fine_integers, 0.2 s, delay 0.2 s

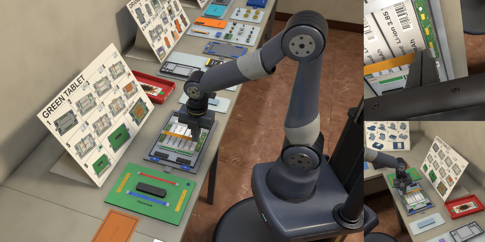R 348 -177 833, 0 0 -100, -86 50 0, 0. Camera 541 625 1673, -13 -72 -68, -98 18 0
34821,-17695,83326,-15660,27219,26,13

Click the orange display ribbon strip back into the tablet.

34790,-17650,82905,-15667,27239,5,0
